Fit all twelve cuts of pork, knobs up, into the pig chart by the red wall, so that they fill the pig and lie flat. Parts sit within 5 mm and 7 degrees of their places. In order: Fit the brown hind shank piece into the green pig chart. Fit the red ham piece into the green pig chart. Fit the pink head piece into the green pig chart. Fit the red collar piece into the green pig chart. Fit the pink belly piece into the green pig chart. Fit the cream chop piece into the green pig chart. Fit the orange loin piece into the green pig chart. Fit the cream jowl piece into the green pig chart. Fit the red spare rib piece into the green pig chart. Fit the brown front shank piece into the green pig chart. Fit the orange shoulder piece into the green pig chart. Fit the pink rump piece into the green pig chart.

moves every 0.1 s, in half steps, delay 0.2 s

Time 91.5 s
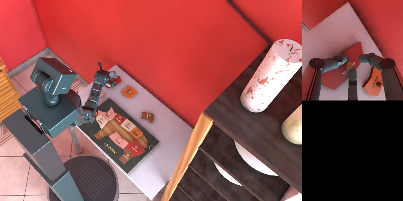C558 R463921553552576539583468454026t500480653i519511653m481511653e434876458

Rt500502499i498499499m503498499
Rt500507497i493496497m508496497
Rt500509496i490494495m511494494
Rm510494495
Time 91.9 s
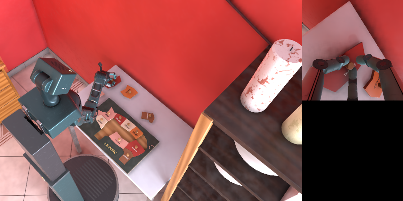C558 R463923553551576539583468454017t500483652i514508652m484509653e434876458

R501496498m510494495
R501478496500502500500
R501460492500504500500
R504454478500508500500
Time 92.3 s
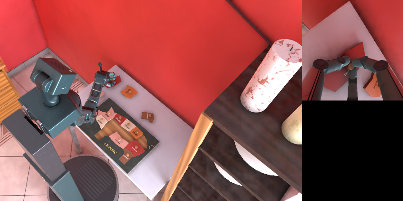C558 R463922553551576539583468454010t500485652i507504649m486508652e434876458

R510458463500514500500
R517466444500522500500t500508497m511493495
R522478427500530500500t500509496i496498498m512492493
R525490413498536499500t500510495i495497497m513492492
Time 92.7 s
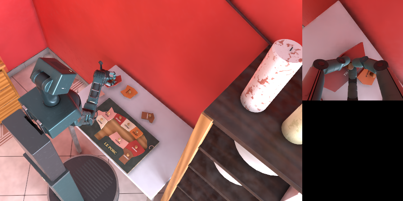C558 R465913547554576535579468447010t500485652i507504649m486508652e433878456

R525498407498538499500m513492492
R526500405500538500500m513492493
R528500404500540500500m513492493
R528500404499540497500
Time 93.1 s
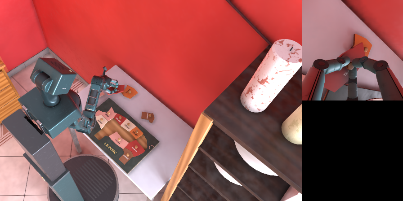C558 R470911528561577520563468429009t500485652i507504648m486508652e431882445

R528500406499538497500
R528500404498538499500
R528500404500540500500
R528500404500540500500i496498498m513491493
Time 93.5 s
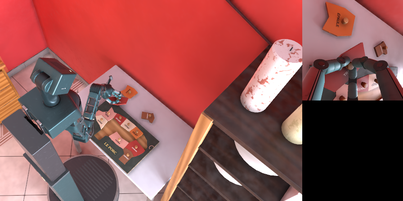C558 R476911507564576502540468414009t500485652i507504648m486508652e429885433

R528500404498540499500t500508496i498499499m511492494
R528500404498540499500t500507497i499500500m509493495
R528500406499538497500m510493495
R528500404499538497500m509492495
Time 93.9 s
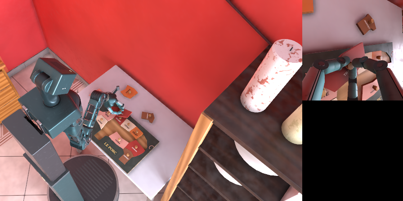C558 R482911485562577483514468406009t500485652i507504648m486508652e427886423

R528500406498538499500t500509496i497498498m511492493
R527502414498536499500m511491493
R522506427500530500500t500510495i495497497m513490492
R517512444500522500500m512490492
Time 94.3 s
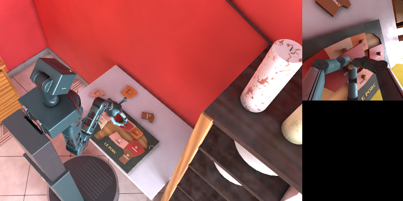C558 R487911464555577466487468406010t500485652i507504649m486508652e423886415

R512520462498516499500t500507497i499500500m508493495
R506524479498510499500m508493495
R502522490m508492495
R501514496m508492495
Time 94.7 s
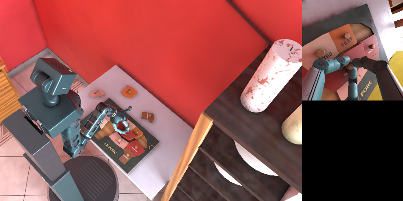C558 R490914453549576458472468410010t500485652i507504649m486508652e420885412

Rm508492495
R500500500m508492495
Rm508492495
R500500500m508492495
R500504500501498498500m508492495
R500508500499496497500m508492495
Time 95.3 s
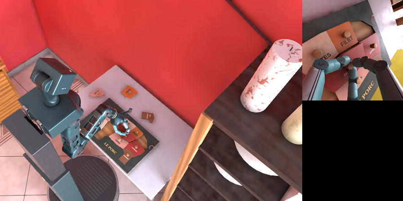C558 R491917452548576457472467410010t500485652i507504649m486508652e419885411

R500510500499496497500m508492495
R500512500m508492495
R500514500m508492495
R500514500m508492495
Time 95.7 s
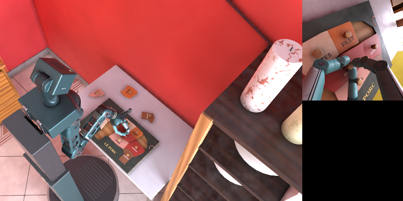C558 R491918452550575458473467409010t500485652i507504649m486508652e418885410

R500508500i500499500m508492495
Rm508492495
Rt499508496i499499499m509491494
Rm509491494
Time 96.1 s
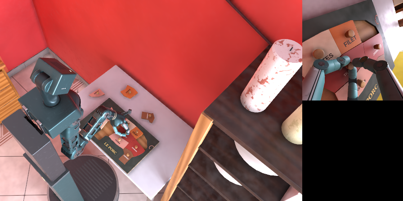C558 R491921452551575458473468409010t500485652i507504649m486508652e417885409

Rt500506497m507493496
Rt500502499i499500500m502498499
R500498500t500499500i501500500m499500500
Rt500499500i501501500m499501500
R500496500t500498500i502501500m498501500
R500484500t500498500i503502501m498501500
R503472503t500494500i507504502m495503500
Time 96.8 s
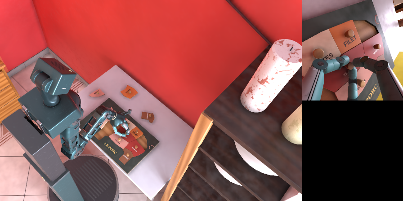C558 R491920452550575458473468409013t500483652i508505649m484509652e417885409

R510466512500502500500t500489500i514508502m491505500
R519466524499504497500t500485500i518510502m487508500
R531476542497506497500t500486500i517510502m488507500
R541488554495508496500
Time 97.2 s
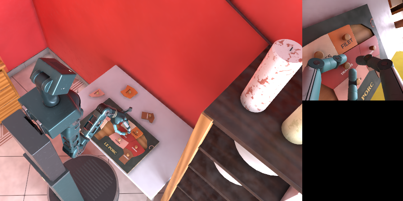C558 R491915453550575458473468409025t500477652i514508650m480512652e419885411

R552494567493508495500
R556498573493508495500i503502500
R557500575494510493500
R557500575496510494500
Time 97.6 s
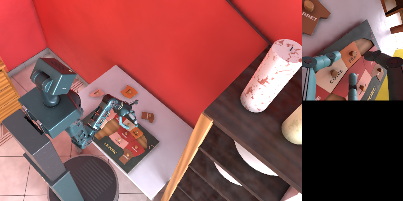C558 R501912466550572452466465413056t500463652i531518652m468518652e429886425

R559500576496510494500
R558500573496508494500
R550500566496506494500
R541500554495506496500
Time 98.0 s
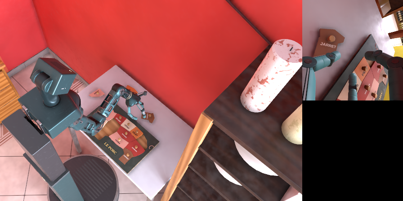C558 R514912482549567444458463417057t500463652i532519652m468519652e441881443

R529500537
R517500524501502498500
R507502509
hold
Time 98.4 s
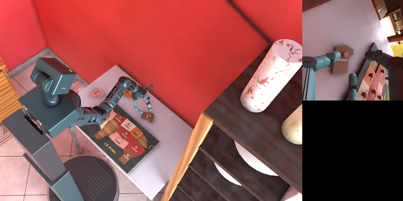C558 R522912492548564441454461420057t500463652i532519652m468519652e450874457

R500500500500500500500
hold
hold
R512518485t500502500i498499500m502499500
R524534471t500508500i493496500m507496500
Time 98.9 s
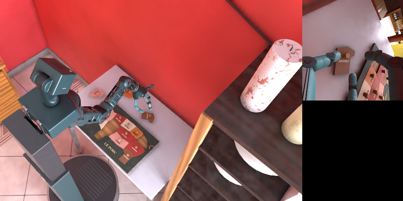C558 R523912493548564440453462421057t500463652i532519652m468519652e450873458

R525540469t500512500i490494500m510494500
R519536477t500512500i490494500m510494500
R509528486t500512500i490494500m510494500
R504520495t500511500i490494500m510494500
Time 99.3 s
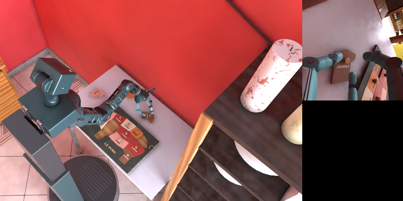C558 R526917488548564440453462421045t500470652i527516652m473516652e451874455

R501512498t500501499i498499499m502499499
Rt500505498i493496497m507496497
Rt500503500i497498500m504498500
Rt500503499i497498499m503498499
